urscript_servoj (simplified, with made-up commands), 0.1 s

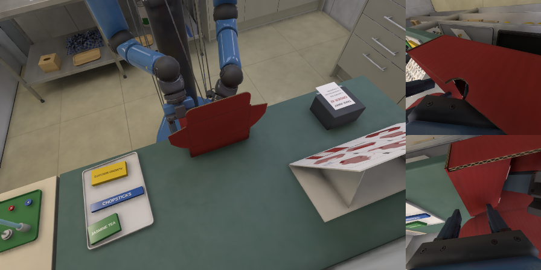R joints -23 -4 109 -14 -73 24, 511 -91 901, 58 -1 -81, 1 100 0, 58. L joints -18 -2 92 32 -56 -2, 489 -25 840, 38 -60 -70, 29 80 -52, 0. Torso joints 735. Base. Camera 931 -119 1514, -55 10 -83, 32 94 -10
right: servoj([-0.3951, -0.0682, 1.9077, -0.2428, -1.2706, 0.4105])
right: rq_move(99)
left: servoj([-0.3197, -0.0364, 1.6038, 0.5666, -0.9831, -0.0282])
left: rq_move(255)
set_torso([0.735])
set_base([0.000, 0.000, 0.0000])

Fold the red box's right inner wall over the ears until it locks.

right: servoj([-0.3942, -0.0694, 1.8147, -0.2556, -1.1719, 0.4351])
left: servoj([-0.3191, -0.0323, 1.5892, 0.5602, -0.9851, -0.0301])
set_base([0.000, 0.000, -0.0005])
